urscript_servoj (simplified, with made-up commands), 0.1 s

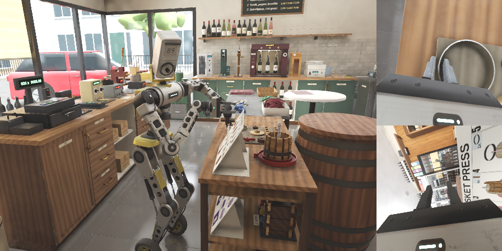R joints 31 3 -49 124 147 72 -49, 488 10 327, 98 18 1, 1 2 -100, 35. L joints 87 94 -122 101 -132 71 124, 263 621 32, -9 56 -82, 99 16 0, 20. Torso joints 424. Base. Camera 912 -1364 645, -44 85 -28, 89 45 -2
right: servoj([0.5345, 0.0591, -0.8628, 2.1702, 2.5735, 1.2487, -0.8517])
right: rq_move(173)
left: servoj([1.5238, 1.6487, -2.1292, 1.7600, -2.3034, 1.2445, 2.1607])
left: rq_move(209)
set_torso([0.424])
set_base([0.000, 0.000, 0.0000])

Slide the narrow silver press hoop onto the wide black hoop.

left: servoj([1.5182, 1.6429, -2.1337, 1.7550, -2.3046, 1.2350, 2.1681])
set_base([0.000, 0.000, 0.0003])
